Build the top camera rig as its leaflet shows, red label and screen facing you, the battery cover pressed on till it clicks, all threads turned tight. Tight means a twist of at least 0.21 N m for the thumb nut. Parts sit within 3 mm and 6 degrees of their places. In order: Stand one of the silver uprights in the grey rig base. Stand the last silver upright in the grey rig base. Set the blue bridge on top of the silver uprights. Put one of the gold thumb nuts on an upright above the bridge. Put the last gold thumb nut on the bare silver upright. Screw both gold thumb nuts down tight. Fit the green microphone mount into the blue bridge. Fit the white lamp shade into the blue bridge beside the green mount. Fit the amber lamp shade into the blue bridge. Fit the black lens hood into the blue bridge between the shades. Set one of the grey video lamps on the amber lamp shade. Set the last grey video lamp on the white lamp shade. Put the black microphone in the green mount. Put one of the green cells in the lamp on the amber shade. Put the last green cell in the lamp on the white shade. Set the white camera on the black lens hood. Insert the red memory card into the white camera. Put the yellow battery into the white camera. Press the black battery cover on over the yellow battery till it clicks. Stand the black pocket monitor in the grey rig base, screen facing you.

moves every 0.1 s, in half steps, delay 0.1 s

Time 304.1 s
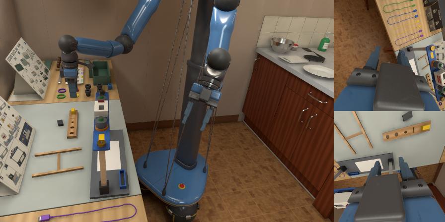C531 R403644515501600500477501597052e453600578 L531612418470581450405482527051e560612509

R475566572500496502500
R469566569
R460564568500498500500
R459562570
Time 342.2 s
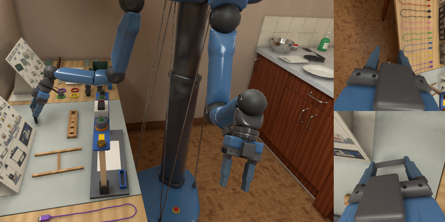C531 R341684532458587474447500585079e445630552 L556624368484581444402482502051e561625464

hold
hold
hold
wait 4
R500506502
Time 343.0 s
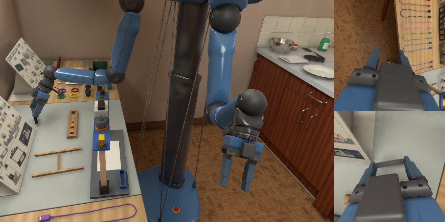C531 R341684532458587474447500585079e445630552 L556624368484581444402482502051e561625464

R500512502498502502500
R500514502
R500514502
R500508502
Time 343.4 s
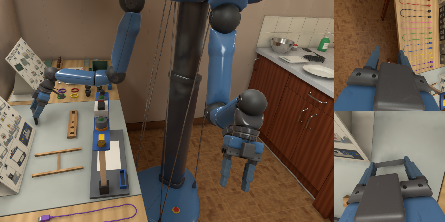C531 R341687533457586474447500585079e446631553 L556624368484581444402482502051e561625464

hold
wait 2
R500502500500500500510
hold
hold
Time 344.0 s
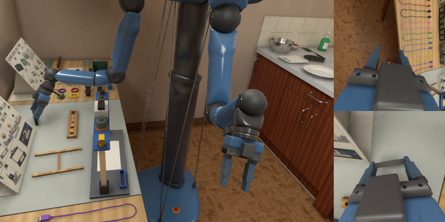C531 R341688533457586474447500585079e446631553 L556624368484581444402482502051e561625464

hold
hold
R500498500
hold
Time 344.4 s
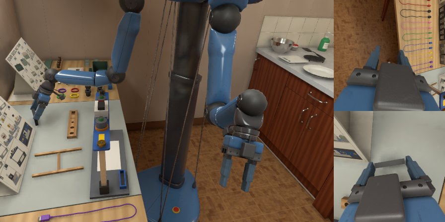C531 R341688533457586474447500585089e446631553 L556624368484581444402482502051e561625464

hold
hold
R500464500
R500432500500502498500
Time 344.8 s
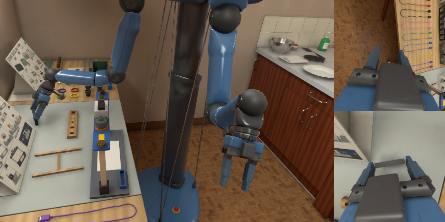C531 R341685533457586474447500585089e446631553 L556624368484581444402482502051e561625464

R498430500499512494500
R496444501496524488505
R494466501494532487500
R494486501494534487500
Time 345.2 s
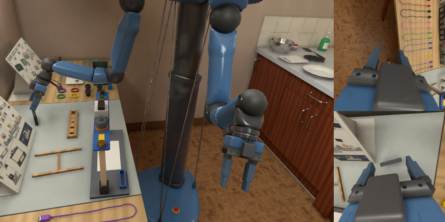C531 R340673533459589478462505592089e443630552 L556624368484581444402482502051e561625464

R494498501496534486500
R492502503496536488500
R494504503494536489500
R496504501495536491500
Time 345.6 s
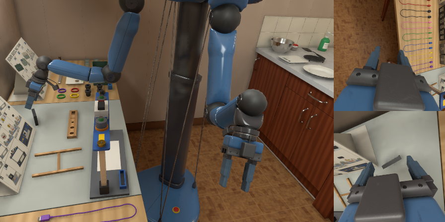C531 R339673533463592486489511599094e440629551 L556624368484581444402482502051e561625464

R496504501497536492500
R496506501497536492500
R496504501497536492500
R498504500495536493500
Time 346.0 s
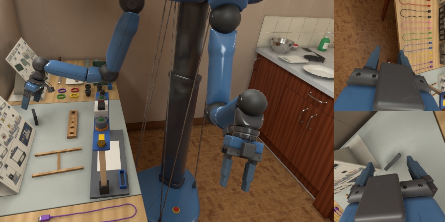C531 R338674533466594493517513598094e437628549 L556624368484581444402482502051e561625464

R500504500495536495500
R500502502497536496500
R500500502497536496500
R500502500496538497500
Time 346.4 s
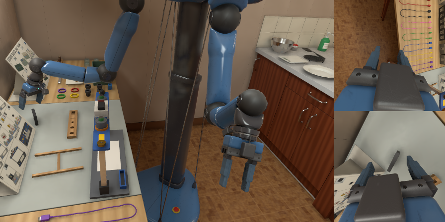C531 R338675533468595500544515588094e435627548 L556624368484581444402482502051e561625464

R500502500496538497500
R500500502496536497500
R502500502496536499500
R502500500494538499500
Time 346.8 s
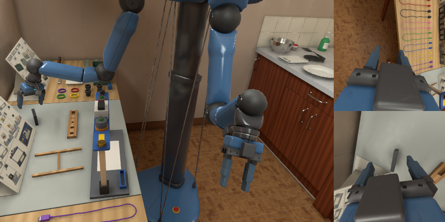C531 R338675534471595505565516574094e433627547 L556624368484581444402482502051e561625464

R502500500494536499500
R502498500494536499500
R502498502494538499500
R502500502496538497500
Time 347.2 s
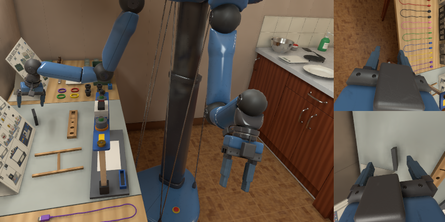C531 R338675534474596509585519548094e431626546 L556624368484581444402482502051e561625464

R502502500496536497500
R502500500494536499500
R504498499494536499500
R504498499494536497500
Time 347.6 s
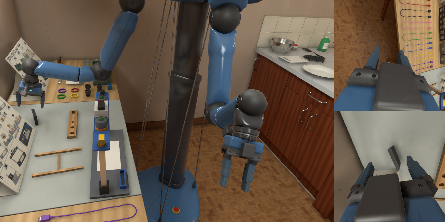C531 R339675534478597511595519525094e430625545 L556624368484581444402482502051e561625464

R502498500494536497500
R502498500494536497500
R502498500494536497500
R502500500494536497500
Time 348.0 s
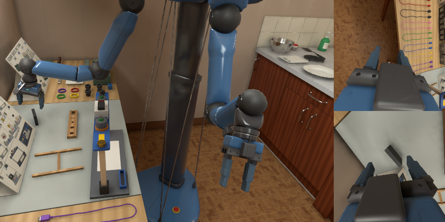C531 R339675533484598512598516493094e426624545 L556624368484581444402482502051e561625464

R502500500493538495500
R504498499495538495500
R502496500495536495500
R502498498495536495500
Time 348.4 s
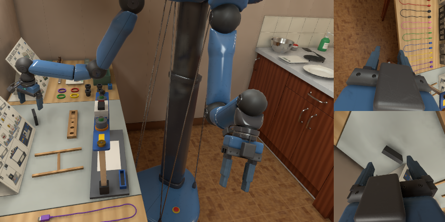C531 R340675533491599511593512465094e423622544 L556624368484581444402482502051e561625464

R502498498495536495500
R502498498495536495500
R504500499495536495500
R502500500497536494500
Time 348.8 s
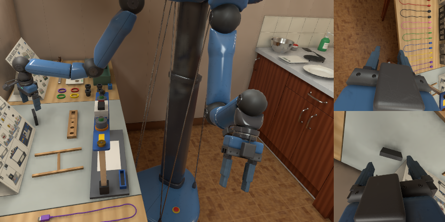C531 R340675533498600509580507440094e420620544 L556624368484581444402482502051e561625464

R502502498497536492500
R502502498497536492500
R502506500499532494500
R502510500499526494500
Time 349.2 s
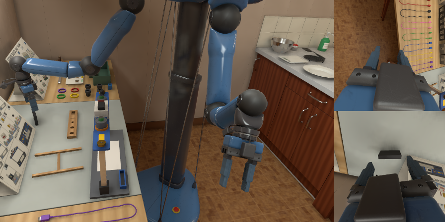C531 R341676532506600507561502421094e416618544 L556624368484581444402482502051e561625464

R502516498497518496500
R500520500498512498500
R502514500
hold
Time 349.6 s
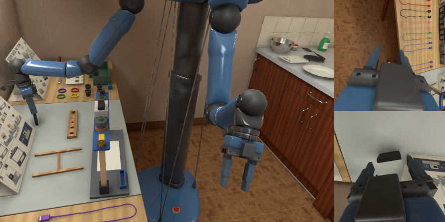C531 R341679532509599505553500415094e414617544 L556624368484581444402482502051e561625464

R500500500
hold
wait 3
R500520502502500500500
R503542506502502500500
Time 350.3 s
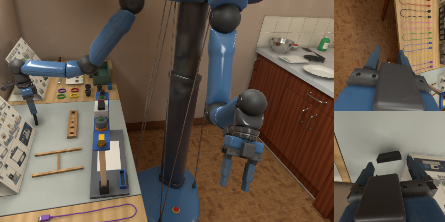C531 R341681532509599506553500415094e414617544 L556624368484581444402482502051e561625464

R503546504
R500538502
R500522500
hold
